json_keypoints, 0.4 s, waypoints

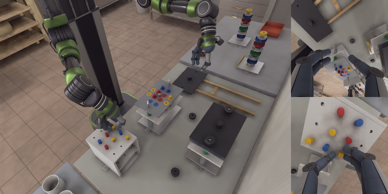R 533 -369 169, 0 0 -100, -85 -53 0, 16, tips 0 -17 146, 12 16 147, -12 16 147. L 667 85 254, -9 -20 -98, 81 -58 4, 43, tips 0 31 145, 12 -29 147, -12 -29 146. Base. Camera 952 -577 800, -49 48 -73, 77 64 -9
{"right": {"points": [533.0, -368.9, 288.5, 548.7, -359.0, 168.6, 518.1, -378.2, 168.4], "thumb": [0.0, -17.2, 145.5], "index": [11.5, 15.9, 146.5], "middle": [-11.5, 16.0, 146.6]}, "left": {"points": [677.4, 108.5, 371.0, 692.2, 66.4, 255.2, 641.0, 103.3, 252.5], "thumb": [0.0, 31.0, 145.1], "index": [11.5, -29.4, 146.5], "middle": [-11.5, -29.1, 146.1]}, "base": [0.0, 0.0, 0.000]}

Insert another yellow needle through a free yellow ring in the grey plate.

{"right": {"points": [533.0, -367.9, 289.7, 544.9, -360.4, 169.7, 522.0, -374.8, 169.6], "thumb": [0.0, -12.2, 145.5], "index": [11.5, 10.9, 146.5], "middle": [-11.5, 11.0, 146.6]}, "left": {"points": [677.3, 108.5, 371.1, 692.3, 66.2, 255.3, 640.8, 103.3, 252.6], "thumb": [0.0, 31.2, 145.1], "index": [11.5, -29.8, 146.6], "middle": [-11.5, -28.6, 146.2]}, "base": [0.1, 0.0, 0.000]}
